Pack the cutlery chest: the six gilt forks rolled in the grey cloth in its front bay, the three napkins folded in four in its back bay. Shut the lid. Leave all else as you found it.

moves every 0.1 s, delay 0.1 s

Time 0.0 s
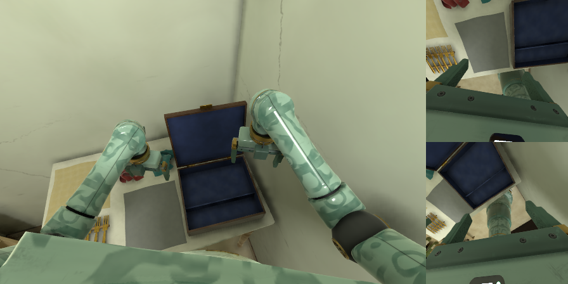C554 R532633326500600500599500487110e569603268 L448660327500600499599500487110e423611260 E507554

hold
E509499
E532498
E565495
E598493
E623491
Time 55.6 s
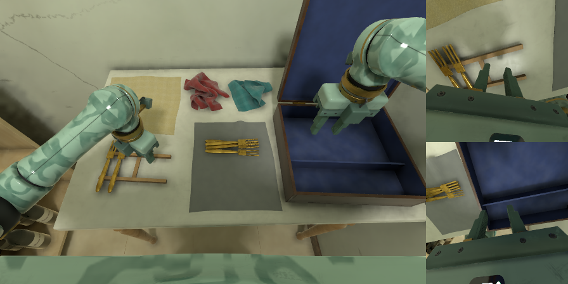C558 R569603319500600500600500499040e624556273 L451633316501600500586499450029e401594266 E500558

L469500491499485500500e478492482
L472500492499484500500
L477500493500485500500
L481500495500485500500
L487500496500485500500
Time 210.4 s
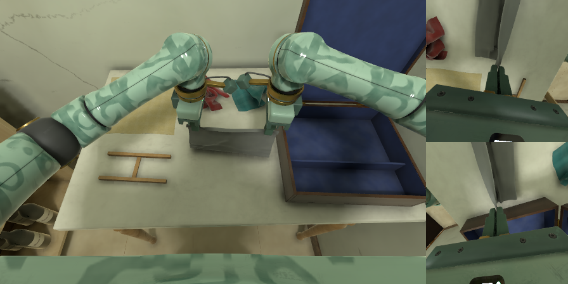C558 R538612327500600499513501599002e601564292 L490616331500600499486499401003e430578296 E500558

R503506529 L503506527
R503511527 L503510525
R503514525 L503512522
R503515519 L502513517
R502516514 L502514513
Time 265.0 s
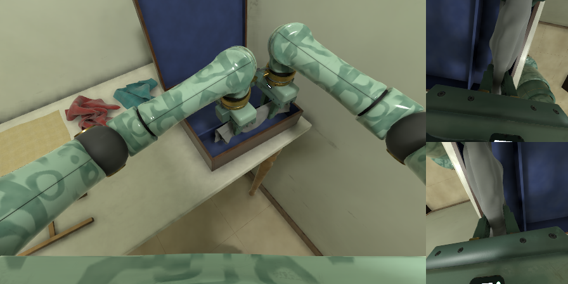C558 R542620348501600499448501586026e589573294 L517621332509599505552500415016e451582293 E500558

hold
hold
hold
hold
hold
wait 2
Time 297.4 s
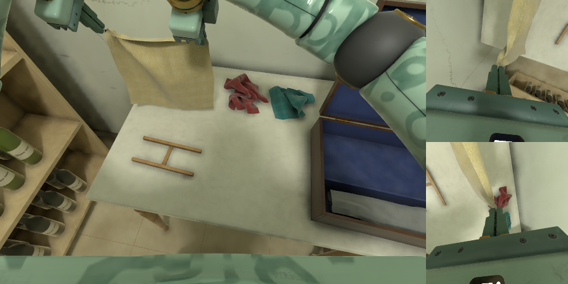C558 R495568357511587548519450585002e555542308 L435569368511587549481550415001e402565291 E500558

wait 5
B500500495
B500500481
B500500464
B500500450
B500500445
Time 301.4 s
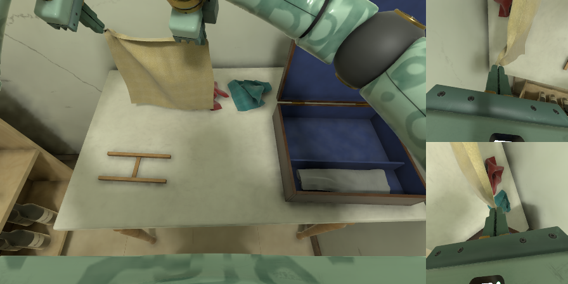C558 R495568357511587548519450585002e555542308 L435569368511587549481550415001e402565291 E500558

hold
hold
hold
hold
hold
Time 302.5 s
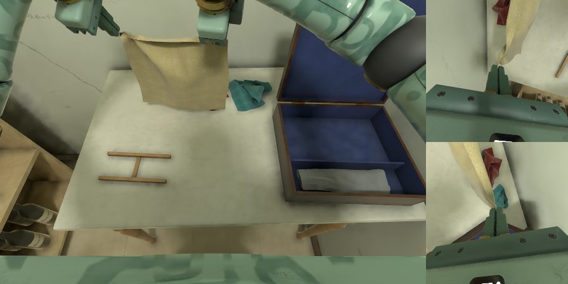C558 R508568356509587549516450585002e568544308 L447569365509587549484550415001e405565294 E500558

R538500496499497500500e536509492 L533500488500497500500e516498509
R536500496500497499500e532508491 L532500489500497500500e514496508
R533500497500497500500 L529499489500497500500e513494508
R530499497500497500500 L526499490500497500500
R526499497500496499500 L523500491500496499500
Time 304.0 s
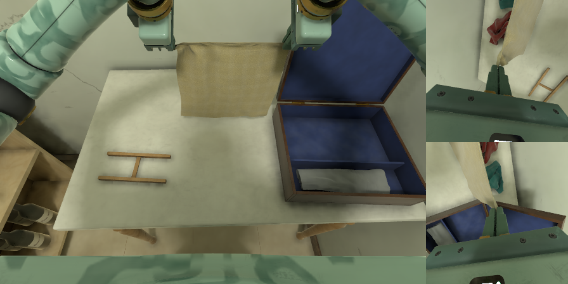C558 R543569353500587550501450587002e600553296 L478570354501587550499550413001e420558302 E500558

R500509497 L498509498e500510497
R501511494499500500500 L499512495499500500500
R501514490 L499514491498500500500
R500516487498500500500 L498516488
R500516485 L498517486499500501500
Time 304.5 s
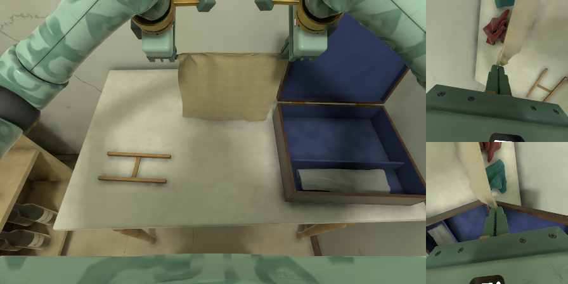C558 R543574351500587549501451587002e602556295 L478575352501587549499549413001e419562301 E500558

R500517484498500499500e504511494 L498517485498500501500
R500517484497500499500 L498517484497500500500
R500517484496500500500 L498517485496500500500
R500517483496500500500 L497518484495500500500
R500518483496500500500 L498518483495500501500e496509494
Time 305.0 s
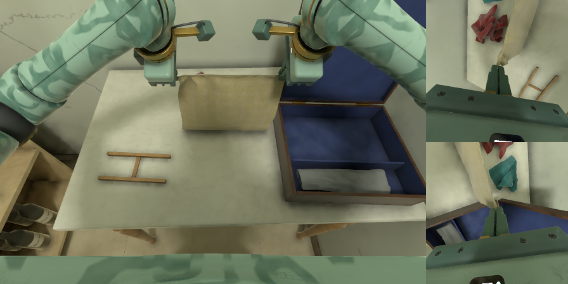C558 R543583343500589545500455589002e604561291 L478584344501589545499545411001e416566298 E500558

R500517483495501500500 L498517483496499501500
R500517482495501500500 L498518482496500500500
R500518480496500499500 L498518481496500500500
R500518480496500499500 L498519481495500501500
R501518479495500500500 L498518481495500501500
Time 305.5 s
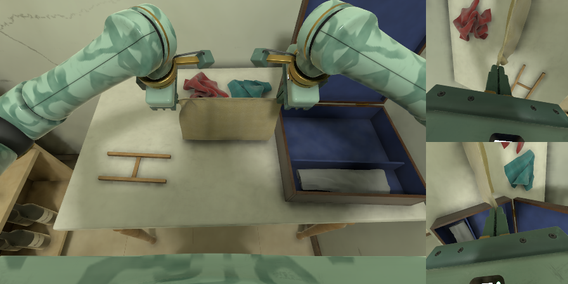C558 R543593334500592538501462592002e607564288 L478594334501592538499538408001e414571295 E500558

R500519479495500500500 L498519480496500500500
R500519478496500500500 L498519478496500500500
R500518477496500500500e503511491 L498519478495500501500e496511491
R500519477495500500500 L499519478495500501500
R501520477495501499500 L499520477496500500500
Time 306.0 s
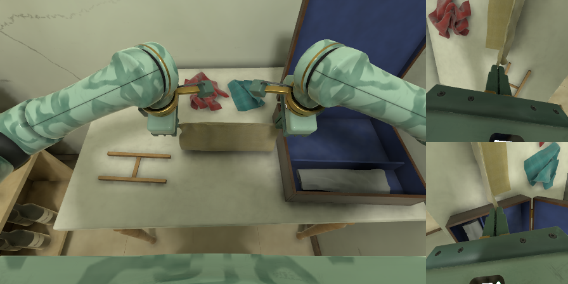C558 R542603323499595531500469595002e609569284 L478604323500595531499531405001e411576291 E500558

R500520475496501499500 L498520476496499500500
R500520474496500500500 L498521474495500500500
R500520473495500500500 L498520474495500501500
R500519475495500500500 L498519476496500501500e497513488
R500512484 L498512484
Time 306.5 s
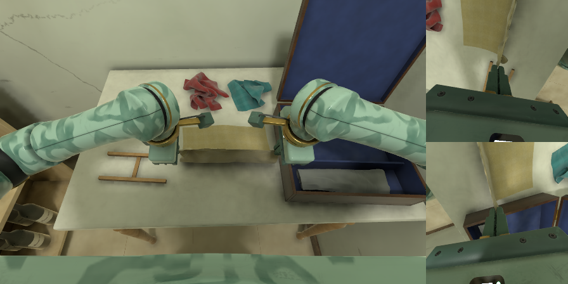C558 R542614310500597523501477597002e611574279 L478615311500597523499523403001e409581286 E500558

hold
L499501500
hold
hold
hold
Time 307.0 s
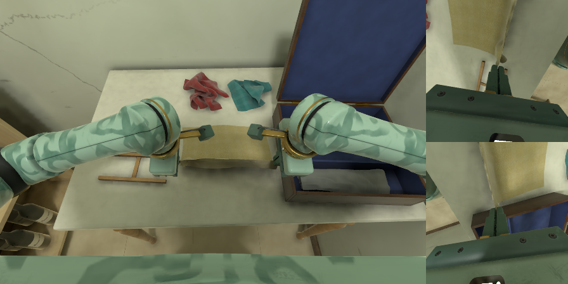C558 R542617306500598521501479598002e612575277 L478618307500598521499521402001e409584284 E500558

hold
R501497510499500499500 L498497509498500500500
R501494520497500499500 L498494518497500500500
R500494525497501500500 L499494522497500500500
R500495524497501500500 L499495521497500501500
R501497522497500500500e492500508 L499497519497500501500
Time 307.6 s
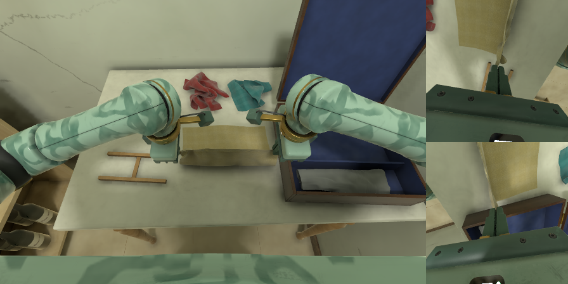C558 R542615314500599517501483599002e610573280 L478616313501598517499517402001e410582286 E500558

R501498522497500500500 L499498520497500500500
R500501522497500500500 L498501520497500500500
R500503521498500500500 L498503519497500500500e508502501
R500506520498500499500 L498506518497500500500e509505500
R501509519498500499500 L498508517498500501500e509505500
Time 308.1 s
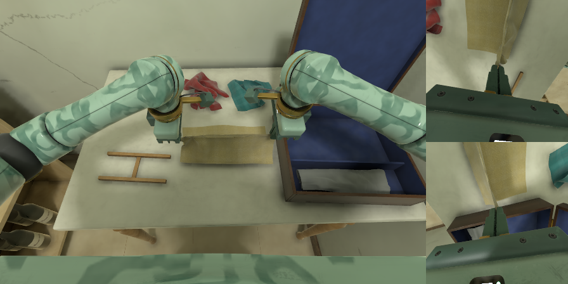C558 R543615325499599511501489599002e605573284 L478617323501599511499511401001e414581289 E500558

R501511520497500500500 L497511517498500501500
R501512519497500500500 L497513517497500500500
R500513518 L497513516497500500500
R500513517498501499500 L497513516498500500500
R501512516498501499500 L497512515499500501500
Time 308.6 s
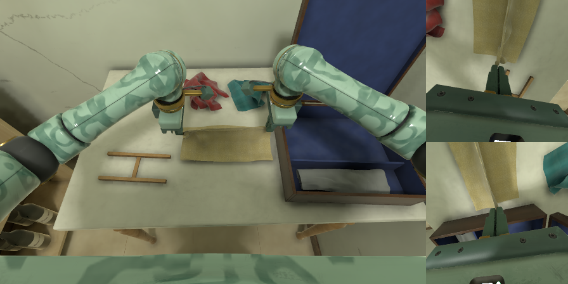C558 R542622336499600506500494600002e599576287 L478623332501600506499506400001e419583289 E500558

R501512515498500500500 L497512514499500501500
R501513515 L497512514498500501500
R501513515499500499500 L497513513
R500513514499500499500 L497514513499500500500
R500513513499500499500 L496515512499500500500
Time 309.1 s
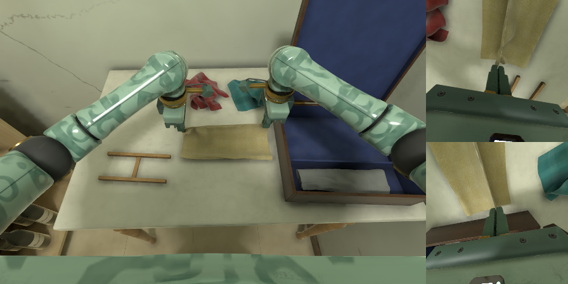C558 R542629344499600502500498600002e592578289 L477630339500600503499503400001e424585290 E500558

R500514512499500499500 L496514511498500501500
R501513511499500499500 L497514509
R501508507 L497509506
R501502503
hold
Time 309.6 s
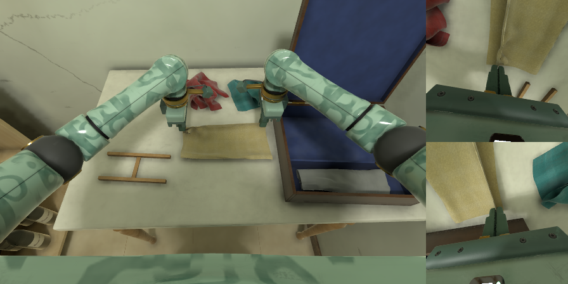C558 R542635349500600500500500600002e586579291 L477636344500600500499500400001e429585290 E500558

hold
R501503501 L497504503
R500506502 L497507506
R500508502 L497507507
R500508502 L497507507
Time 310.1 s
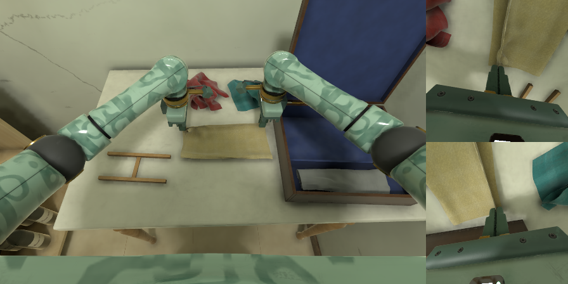C558 R542636349500600500500500600002e585580291 L477638345500600500499500400001e430585290 E500558

R500507501 L498507507
R500506501 L498507506
R500504501 L497504504
L498501501500500500500
L498500500
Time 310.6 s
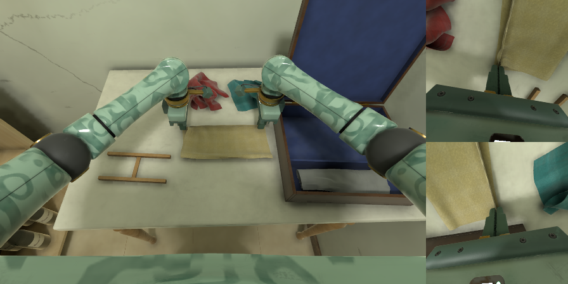C558 R542640350500600500500500600002e583581291 L477641348500600500499500400001e432585291 E500558

R501500499
R501500499500500500518 L498500500500500500519
hold
R500500500 L498500500
hold
hold
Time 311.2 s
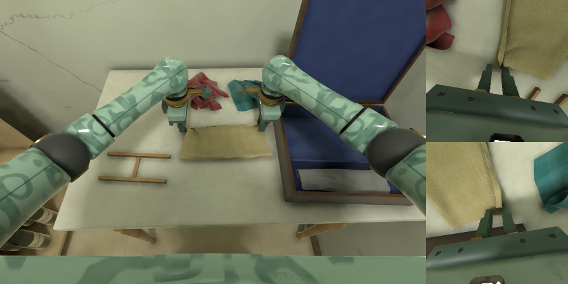C558 R542640350500600500500500600020e584581291 L477641348500600500499500400020e432585291 E500558

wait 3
R500499500 L500499500
R500498502 L500498503
R500496505 L499496505
R500495506 L499495505
R500493505 L499494505
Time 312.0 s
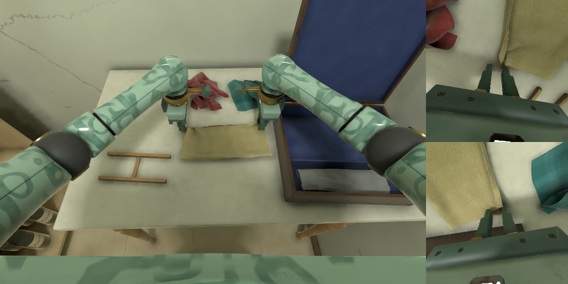C558 R542639351500600500500500600020e583580292 L476640350500600500499500400020e433584292 E500558

R498484501 L500484503
R497474497 L500474501
R496468495 L500468500
R496470495 L500471499
R497481497 L500481499
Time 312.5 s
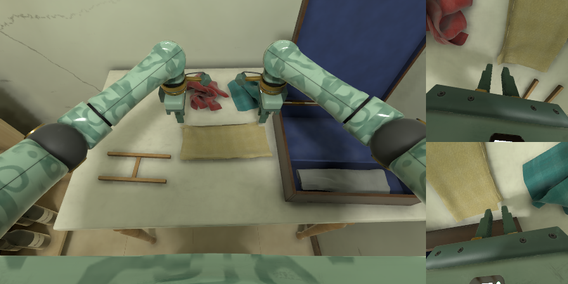C558 R541629352500600501500499600020e584576294 L476630351500600500499500400020e432580294 E500558

hold
hold
hold
R496498503500494500514 L505498490500494499514
R492497507500488500500 L509498481501488498500
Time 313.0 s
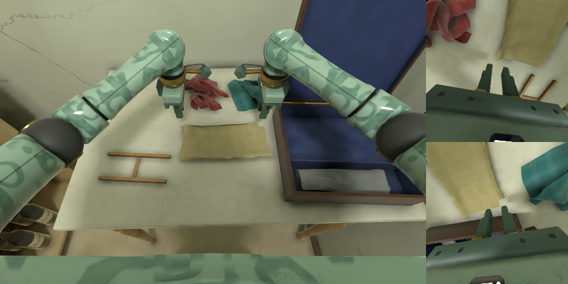C558 R540624351500600500500500600020e585574294 L476626351500600500499500400020e431579295 E500558

R491497509500485500500 L511498478501485498500e493511491
R491497508500485500500 L511498479501485497500
R491498507500485500500 L511498480501485497500
R490498506500485500500 L511499481501485497500
R491498505501486500500 L511499481500486497500
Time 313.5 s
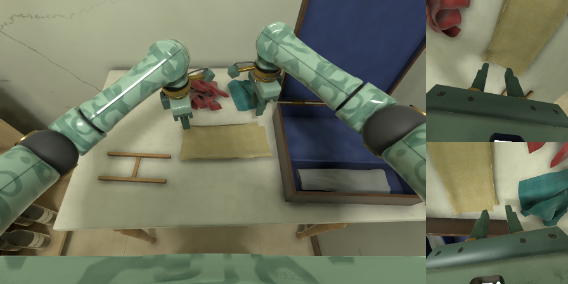C558 R535623355500600499475500597034e578573297 L482624341504600503525502403034e427583291 E500558

R491498504501486500500 L511499482500486497500
R490499503500485500500 L512499484501485497500
R490499503500485500500 L512500485501485497500
R490499502500486500500 L511499486500485498500
R490499501500485500500 L512499488500485498500
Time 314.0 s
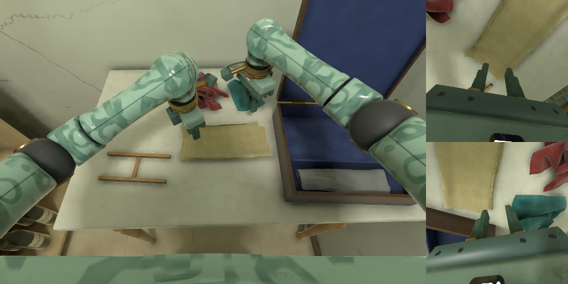C558 R530623358500600500449500586034e573572299 L488624332508599507551502414034e425586289 E500558

R491499501501485500500 L512499490501486497500e505506495
R490499501501486501500 L512500491501486497500
R489500499500485500500 L512500491502485498500
R490501498500485500500 L512500492503485498500
R489501496500485500500 L512501494503485498500
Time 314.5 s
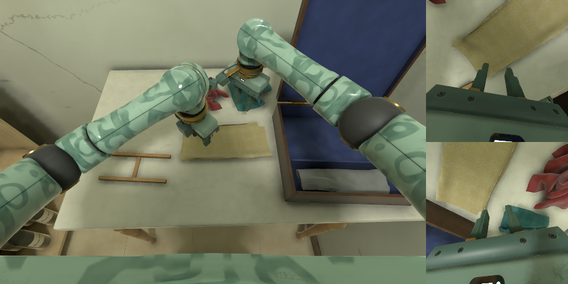C558 R525623358500600500427500568034e568571300 L494624326509599511573501432034e428589287 E500558

R489502495500485500500 L513502494502485499500
R488503493500485500500 L514503494502485499500
R488504492500485500500 L514504494503485498500
R489504492500484500500 L513505495503485498500
R489505492500485501500 L512505495502485499500
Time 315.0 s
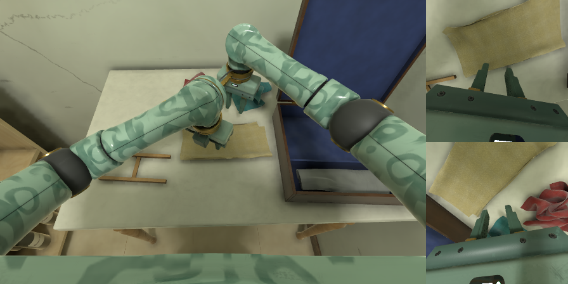C558 R518625355500600500411500545034e564572300 L501626323508598518590501455034e433591286 E500558

R489506491500485501500 L512506496502485499500
R490506491500485500500 L512506497503485498500
R491506492500485500500 L510507498503485498500
R491507492500485500500 L509507499503485499500
R493509493500486500500 L508508500502486500500
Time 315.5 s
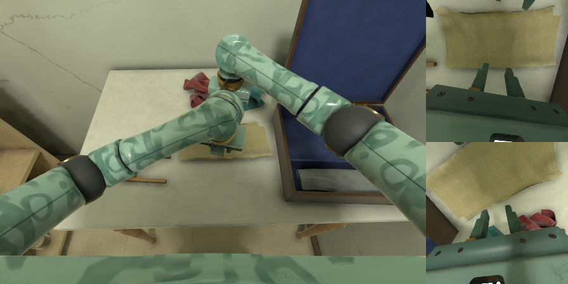C558 R513628351500600500402500517034e562575298 L508629322504597524598500483034e440593284 E500558

R494511493500488500500 L507511500500488500500
R495514494500489500500 L506514501500489499500
R495514494500489500500 L505514501500490499500
R498509496500493500500 L503509500500493500500
hold
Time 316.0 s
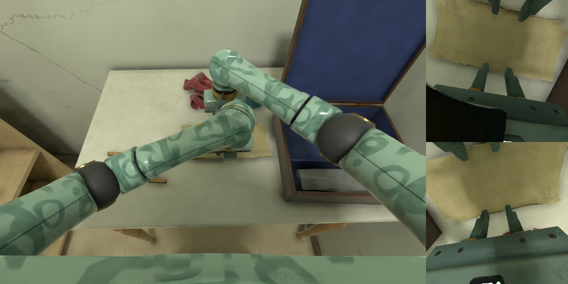C558 R510635348500600500400500494034e560578296 L511636322498597526600500506034e446595282 E500558

L499500500501500500500
L499499500
hold
R500500499 L500500500
R500504500 L500504500
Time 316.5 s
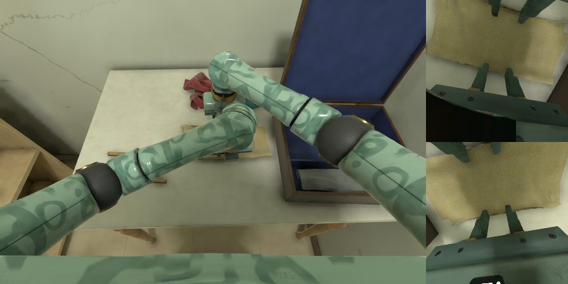C558 R510635348500600500400500492034e560578296 L512637322498596526600500508034e447596281 E500558

R500509500 L500508500
R499511500 L500511500
R500510499 L500510500
R500508500 L500507500
R500506502 L500504500
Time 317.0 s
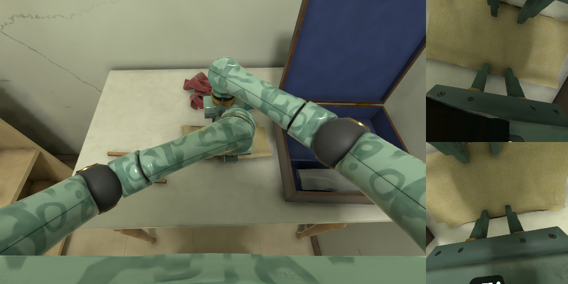C558 R509640348500600499400500492034e559580295 L511641322498596526600500508034e446596281 E500558

R500505503 L500503500
R500504502 L500503500
R500502501 L500502500
hold
hold
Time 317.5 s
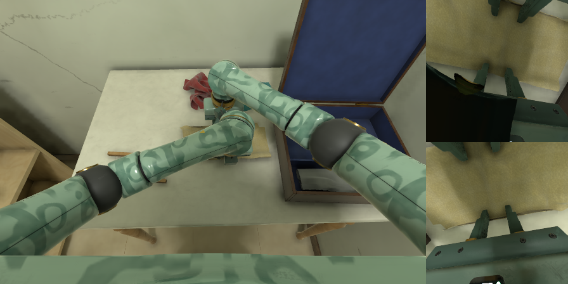C558 R509642349500600500400500492034e558580296 L512642323498596527600500508034e446596281 E500558

R500502500500500500496 L500502500499500500496
hold
L500502500500500500497
R500502500500500500497
hold
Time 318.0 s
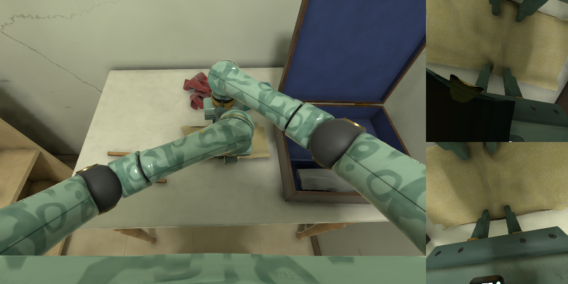C558 R509642349500600500400500492030e557580296 L512642323499597526600499508027e446596281 E500558

hold
R501502500500500500496 L499502500500500501496
hold
hold
hold
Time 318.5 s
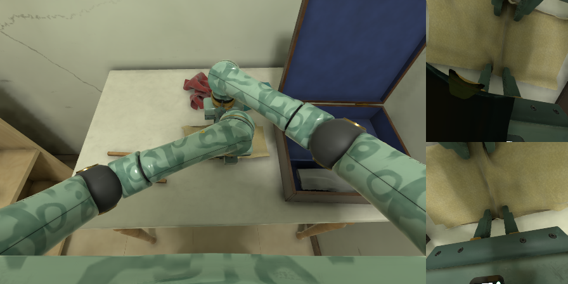C558 R509642349500600500400500492023e558580296 L512642323498596527600500508024e446596281 E500558

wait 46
R500502499500500500496 L499502500499500500496
hold
R500501499500500500497 L499502500500500501497
hold
hold
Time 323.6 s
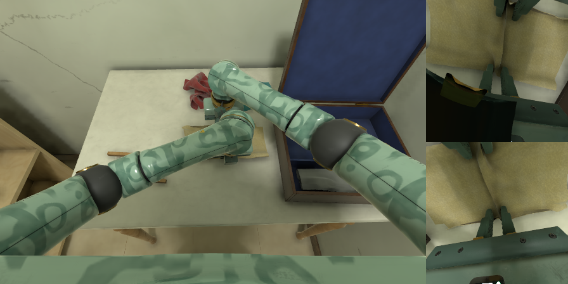C558 R509642349500600501400500492017e558580295 L512642323498596526600500508017e446596281 E500558

hold
R500501500499500500496 L499502500500499500496
hold
R500501500500500500497 L499502500500500500497
hold
hold
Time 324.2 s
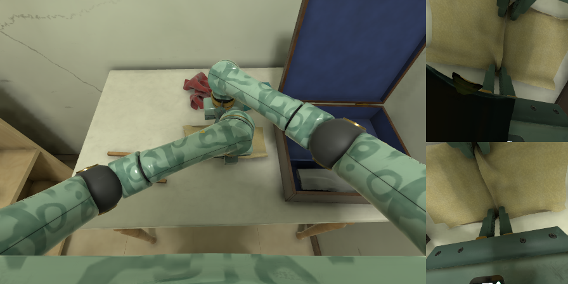C558 R509642349500600500400500492010e558580295 L512642323498596526600499508011e446596281 E500558

hold
R500501499500500500497 L499502500499500501497
R500501499500500500505 L499502500499500501505
R501501500499500500503 L499502499500500500503
hold
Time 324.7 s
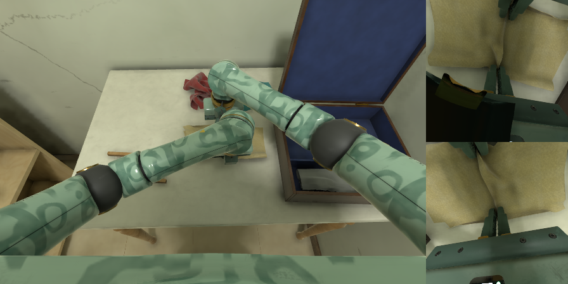C558 R509642349500600501400500492005e558580295 L512642323498597526600500508006e447596281 E500558

R500501500500500500500
hold
R500501499500500500497 L500502500500500501497
hold
hold
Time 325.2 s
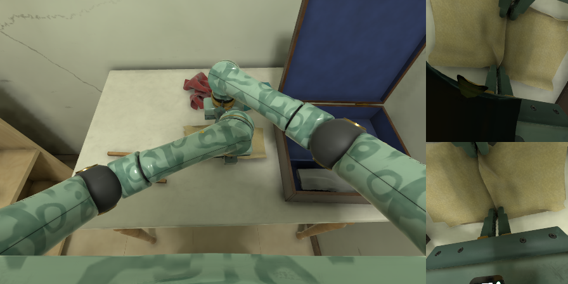C558 R509642349500600500400500492002e558580295 L512642323498596527600500508002e446596281 E500558

hold
L500502499499500500497
hold
hold
L500502500500500500505
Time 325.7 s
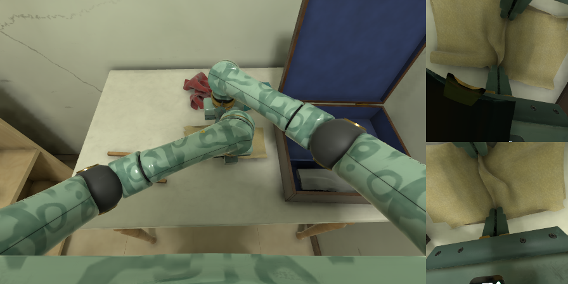C558 R509642349500600500400500492002e558580295 L512642323498596526600500508002e447596281 E500558

hold
hold
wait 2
R500493500 L500494499
R501485500 L500486499
R501480501 L500481499
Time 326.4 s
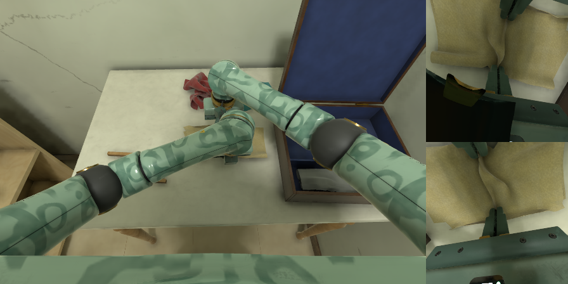C558 R509641349500600500400500492002e558579295 L512642323498596526600500508002e447596281 E500558

R500480500 L500481499
R500481500 L500481499
R500481500 L500482500
R500480500 L500482499
R500480500 L500482499
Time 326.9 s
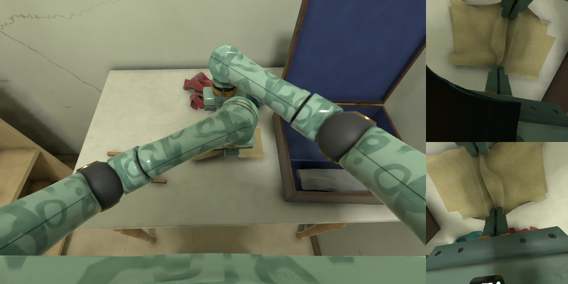C558 R509631349500600500400500492002e561577297 L511632323498596526600500508002e448595282 E500558

R500481500 L501481499
R500482500 L501482499
R500489500 L500489499
R500496500
R500499500
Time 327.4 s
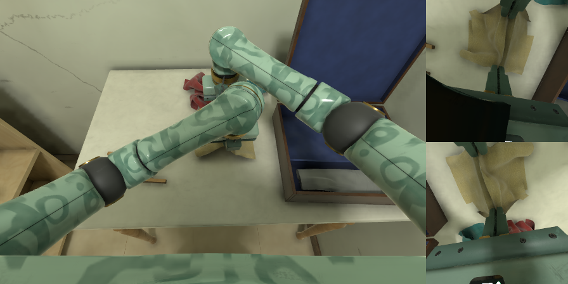C558 R509622349500600500400500492002e562573299 L512623323498596526600500508002e449593283 E500558

hold
hold
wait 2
R500501501500500500528
R500502501500500500540
R500501501500500500540
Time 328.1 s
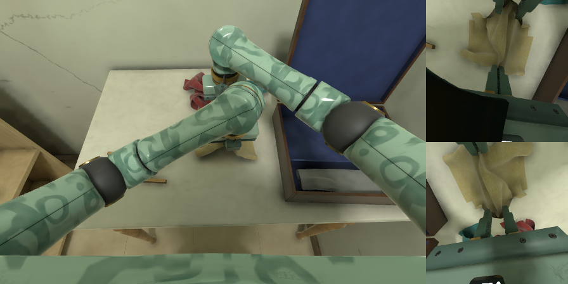C558 R509622349500600500400500492038e562573299 L512623323498596526600500508002e449593283 E500558

R500501501500500500533
hold
R500501500
hold
hold
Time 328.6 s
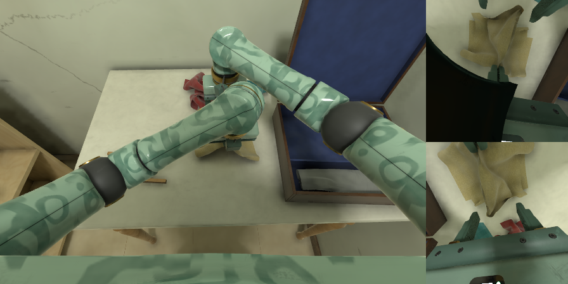C558 R510623350500600500400500492075e561573299 L512623323498596526600500508002e449594283 E500558

hold
R500503496 L500499500501500500500
R500507493 L500499500503500500500
R501508491 L500500499504500500500
R501508491 L500500499504500500500
R501508491 L500499500504500500500
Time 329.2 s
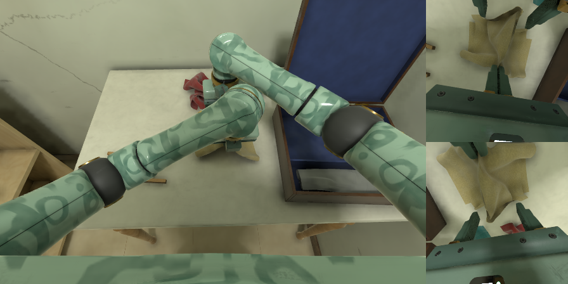C558 R510625347500600500400500492075e563575298 L512623323498596530600500508002e449594283 E500558

R501508492 L500499500504500501500
R500505495
hold
R500499499
hold
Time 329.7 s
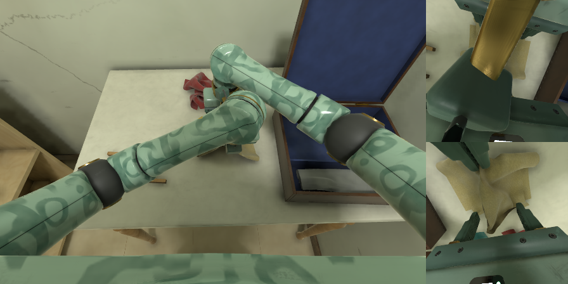C558 R510628344500600500400500492075e564578297 L512623323497594534600500508002e448594283 E500558

hold
R500497501500500500496 L501508496499500499500
R500494501 L502517492497500499500
R500492501500500500496 L502521490496500500500
R500493501 L503520491497500500500
R500494501500500500496 L504519491
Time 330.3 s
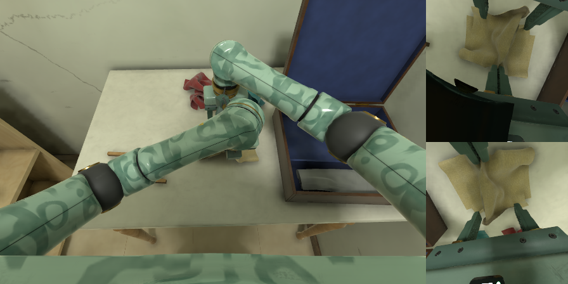C558 R510626345500600500400500492067e564577297 L512629320497595531600500508002e448596281 E500558

R500496500 L503518492
R500496500501500500496 L502518492
R500497500 L502517492500500500523
R500498500500500500496 L502511495
hold
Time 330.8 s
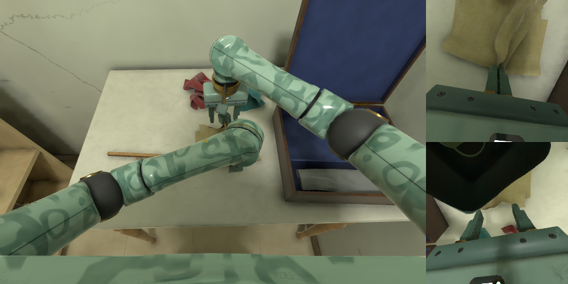C558 R510624345500600500400500492059e565576298 L514639316497595530600500508011e448599278 E500558

R500499500500500500496
hold
R500500499500500500496
hold
R500500500500500500496
